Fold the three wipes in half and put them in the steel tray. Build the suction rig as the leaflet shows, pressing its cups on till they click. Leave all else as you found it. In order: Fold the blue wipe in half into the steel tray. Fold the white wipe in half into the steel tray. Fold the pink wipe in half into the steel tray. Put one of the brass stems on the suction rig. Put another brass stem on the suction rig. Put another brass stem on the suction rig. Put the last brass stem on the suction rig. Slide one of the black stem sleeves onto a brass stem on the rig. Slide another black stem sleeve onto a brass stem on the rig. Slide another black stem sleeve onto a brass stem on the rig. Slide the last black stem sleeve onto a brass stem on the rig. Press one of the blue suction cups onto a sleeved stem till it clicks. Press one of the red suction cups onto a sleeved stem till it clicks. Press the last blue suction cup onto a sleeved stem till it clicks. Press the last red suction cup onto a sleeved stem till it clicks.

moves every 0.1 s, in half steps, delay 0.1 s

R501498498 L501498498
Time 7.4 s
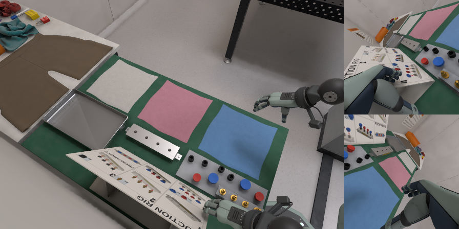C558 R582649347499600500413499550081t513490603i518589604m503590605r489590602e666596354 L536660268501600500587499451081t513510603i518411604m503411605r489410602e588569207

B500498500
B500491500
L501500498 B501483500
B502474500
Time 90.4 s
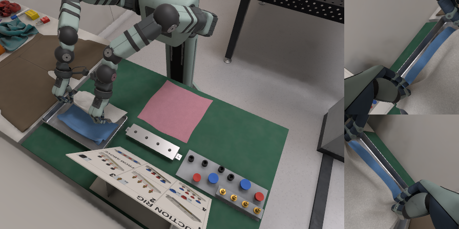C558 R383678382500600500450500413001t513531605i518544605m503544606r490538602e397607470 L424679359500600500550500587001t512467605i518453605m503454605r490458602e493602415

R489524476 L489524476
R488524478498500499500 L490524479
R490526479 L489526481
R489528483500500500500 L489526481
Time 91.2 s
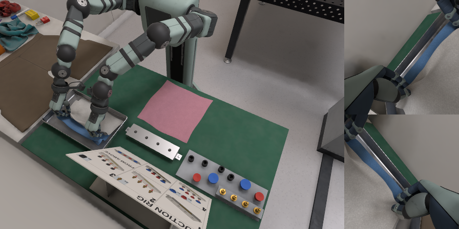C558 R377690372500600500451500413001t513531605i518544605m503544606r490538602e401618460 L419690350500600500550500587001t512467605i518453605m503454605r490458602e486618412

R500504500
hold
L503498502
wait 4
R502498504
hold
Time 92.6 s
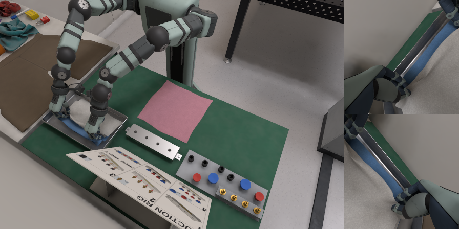C558 R376691371500600500450500413001t513531605i518544605m503544606r490538602e402620459 L418691348500600500550500587001t512467605i518453605m503454605r490458602e485621412

R493498486 L494500487
hold
R502496501
hold
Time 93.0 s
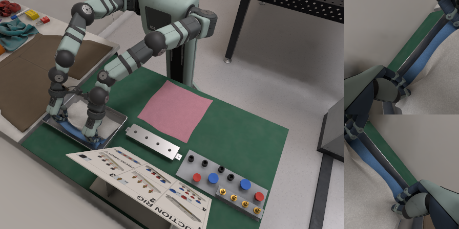C558 R375691368500600500451500413001t513531605i518544605m503544606r490538602e404624456 L416692346500600501550499587001t512467605i518453605m503454605r490458602e482627413

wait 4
L505498503
hold
hold
R502498501t500502500i499500500m500500499r499502500 Lt501500500i499500500m500499500r500499500
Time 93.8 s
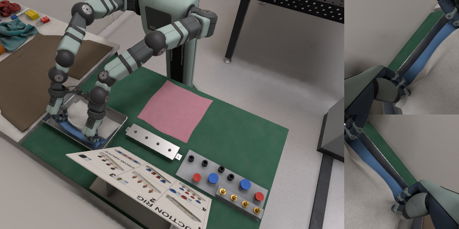C558 R375691368500600500451500413001t513531605i518544605m503544606r490538602e405624456 L416691346500600500550500587001t512467605i518453605m503454605r490458602e482627413

Rt500497500i500505501m500506500r499507500 L504498501t500505500i500496500m500495500r499493500
R500500500t500492500i500511500m500511500r499516501 L503498499t500510500i500491500m500490500r500489500
R500500500t500491499i500514500m500512500r500517500 Lt500512500i500490500m500489500r500486500
R500498500i500510500 L503498499i500493500
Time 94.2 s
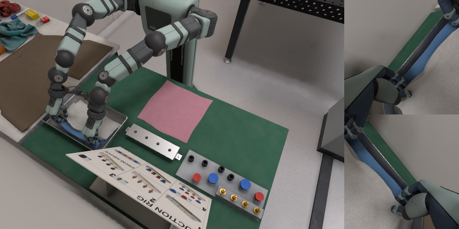C558 R374691368500600500451500413011t513527605i518550606m503551605r489548603e405624456 L416691345500600500550500587012t512472605i518447605m503448605r489451602e482627413

R500496500t500496500i500505500r501507499 L501496498r500493500
R501496498 L500496500m500499500
R500494500 L502494501
R500488500 L504488501
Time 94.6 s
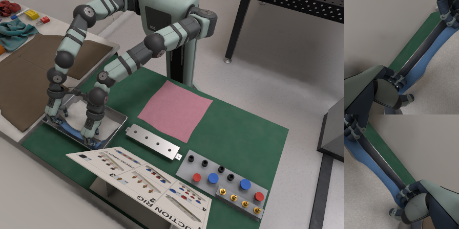C558 R374690367500600500451500413024t513521605i518557606m503557605r490558602e406625455 L415691344500600500550500587024t513479605i518443605m503442605r489442602e481630413

R502482501 L503482502
R504474505 L504474505
R505466508 L507466507
R509456515 L513456513
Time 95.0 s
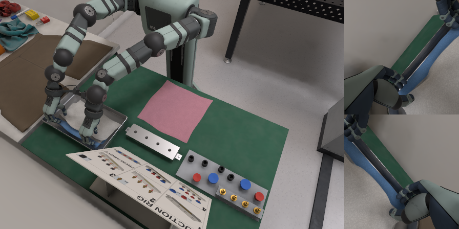C558 R374686367500600500451500413024t513521605i518557606m503557605r490558602e407624455 L415687344500600500550500587024t513479605i518442605m503442605r489442602e481629414

R514450523 L516450523
R519448534 L521448533
R525452543e477456535 L526452541
R529460547 L530462546
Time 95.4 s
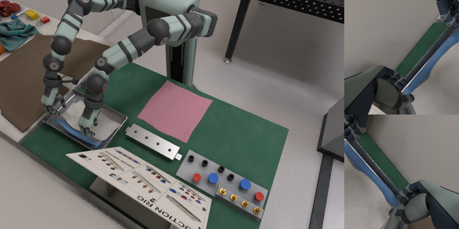C558 R377676372500600500450500413024t513521605i518557606m503557605r490558602e404614460 L418677349500600500550500587024t513479605i518442605m503442605r489442602e485615414

R528470549 L530472549
R523482539 L524484540e527466499
R517492525 L516490527
R508498513 L510498511
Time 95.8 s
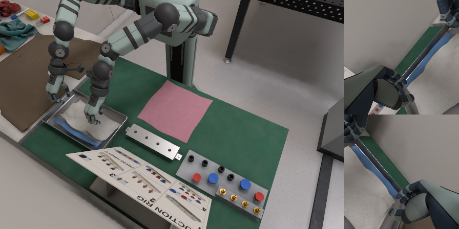C558 R382670381500600500450500413024t513521605i518557606m503557605r490558602e399606469 L423671358500600500550500587024t513479605i518442605m503442605r489442602e493602415

R504500505
L502498501
hold
hold
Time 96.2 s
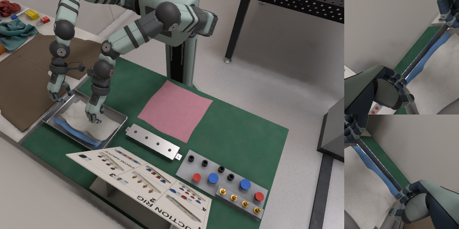C558 R382671381500600500450500413024t513521605i518557606m503557605r490558602e398605470 L424671359500600500550500587024t513479605i518442605m503442605r489442602e494601415

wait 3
L502498501
hold
L502500501
hold
R508498510t500498500i500503500m500503500r500502500 L509498508t500503500i500497500m500497500r500497500
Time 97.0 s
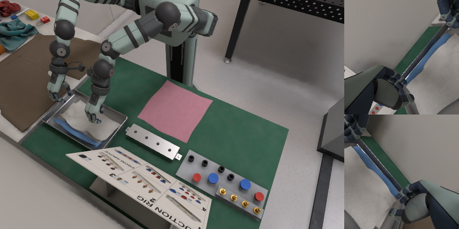C558 R382671381500600500450500413024t513521605i518557606m503557605r490558602e398605470 L424671359500600500550500587024t513479605i518442605m503442605r489442602e494601415

R519498522t500494500i500506500m500506500r500506500 L519498522t500506500i500493500m500494500r500493500
R534496539t500491500i500509500m500509500r500509500 L535496537t500510500i500490500m500490500r500490500
R549496553t500489500i500511500m500511500r500511500 L551498553t500511500i500489500m500489500r500489500
R559498560t500488500i500511500m500511500r500511500 L560498558t500511500i500490500m500490500r500490500
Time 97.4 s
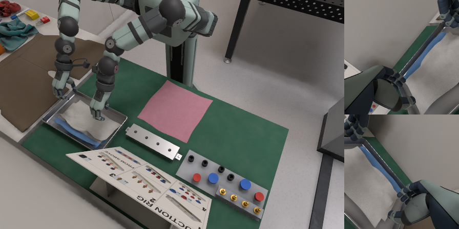C558 R387671387500600500450500413037t513515605i518564606m503564605r490565602e396602474 L429671364500600500550500587038t513486605i518435605m503435605r489434602e498597416

R562500559501500503500 L564500556498502499500m500493500
R562500555e496486521 L564500552
R563500551 L564500549
R562502548 L562502548
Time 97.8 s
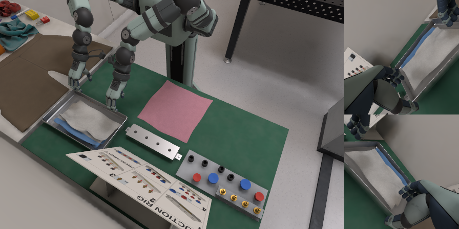C558 R401671399499600500450499413055t513505605i518573606m503573605r490574602e395597481 L442671376500600499550501586055t513494605i518427605m503427605r489426602e510588417

R565504547 L566504545
R567506544 L569508540
R571512542 L573512538
R572514535 L572514535
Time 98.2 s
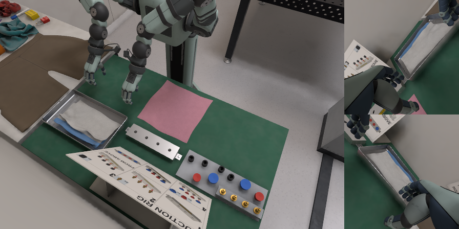C558 R415672409500600500450500413056t513505605i518573606m503573605r490574602e397593483 L457673386500600500550500586056t513495605i518427605m503426605r489426602e521582419

R575518532 L574516534
R572518528 L572518528
R566518524e541498467 L564518523
R553514518e534502470 L553516518
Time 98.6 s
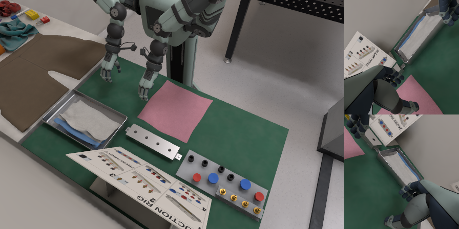C558 R431676415500600500451500413056t513505605i518573606m503573605r490574602e406590478 L472677393500600500550500587056t513495605i518427605m503426605r489426602e532580420

R539512514e530502476 L539512514
R522508510e519502486 L523506508
R510502507500500500500 L509502504
hold
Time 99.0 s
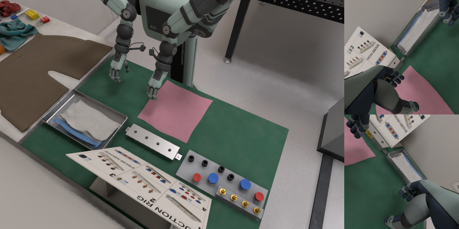C558 R438678418500600500451500413056t513505605i518573606m503573605r490574602e412590473 L479679395500600501550500587056t513495605i518427605m503426605r489426602e538580420

hold
hold
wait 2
R499500502 L498498503
hold
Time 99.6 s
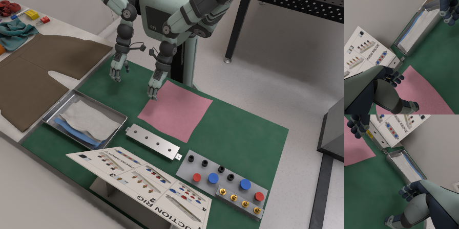C558 R438678418500600500451500413056t513505605i518573606m503573605r490574602e412590473 L479679395500600500550500587056t513495605i518427605m503426605r489426602e539580420

R499498502
hold
hold
B500501500
B500507500
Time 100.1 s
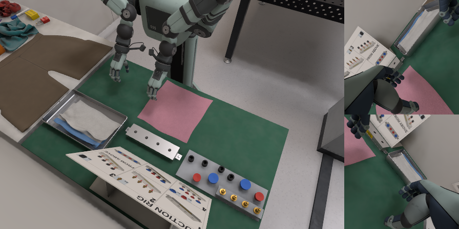C558 R438678418500600500451500413056t513505605i518573606m503573605r490574602e412590473 L479679395500600500550500587056t513495605i518427605m503426605r489426602e538580420

B500519500
B499533500
L509502497499500502500 B499544500
B499553500
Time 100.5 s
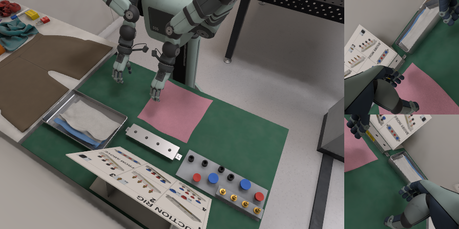C558 R443678415501600500450500413056t513505605i518573606m503573605r490574602e419590469 L484679392501600500550500587056t513495605i518427605m503426605r489426602e545580416

B500557500
B500557500
R499500502 B499551500
B499545500
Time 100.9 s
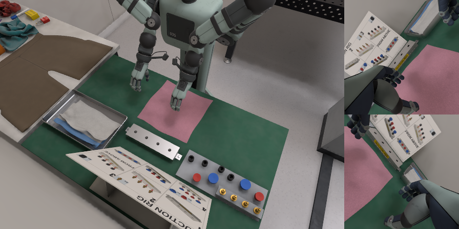C558 R466678402500600500451500413056t513505605i518573606m503573605r490574602e439590457 L507679379500600500550500587056t513495605i518427605m503426605r489426602e565580404

B500534500
B500522500
hold
hold
